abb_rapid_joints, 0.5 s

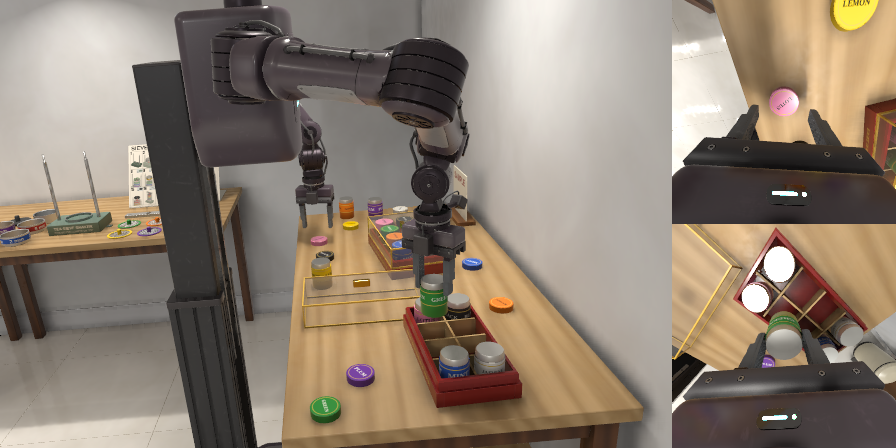R joints 85 41 -114 113 -66 -15 113, 371 -153 149, 0 0 -100, 74 -67 0, 50. L joints 68 107 -129 109 -29 -10 -21, 142 498 65, 0 0 -100, 97 -24 0, 72. Torso joints 879. Base. Camera 182 -1076 613, 1 94 -33, 100 -4 -7
T_ROB_R: MoveAbsJ [84.8,40.9,-114.4,113.4,-65.6,-14.6,112.6], vmax, fine, tool0;
T_ROB_R: g_MoveTo 50.4;
T_ROB_L: MoveAbsJ [67.7,107.4,-129.5,108.8,-29.2,-9.8,-20.9], vmax, fine, tool0;
T_ROB_L: g_MoveTo 71.6;
Set_torso [878.7];
Set_base [0.0,0.0,0.0];

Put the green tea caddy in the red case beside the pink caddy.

T_ROB_R: MoveAbsJ [84.8,40.7,-114.3,113.3,-65.6,-14.5,112.6], vmax, fine, tool0;
T_ROB_R: g_MoveTo 40.9;
T_ROB_L: MoveAbsJ [67.8,107.1,-129.5,108.9,-29.2,-10.1,-20.6], vmax, fine, tool0;
Set_base [-0.1,-0.1,0.0];
